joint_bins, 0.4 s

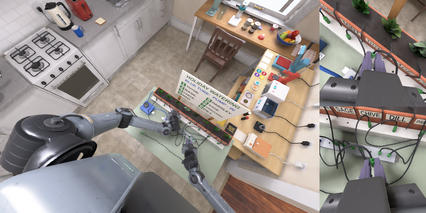R joints 19 46 -92 102 26 -41 51, 338 -145 1015, 59 21 -78, 38 -93 3, 11. L joints 23 9 -81 65 42 -68 68, 470 87 1000, 57 33 -75, 48 -88 -2, 10. Torso joints 786. Base. Camera 202 31 1891, 25 19 -95, 60 -80 0

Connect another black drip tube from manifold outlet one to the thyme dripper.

130 126 123 124 139 136 132 1 125 121 137 106 118 145 137 1 128 128 128 128
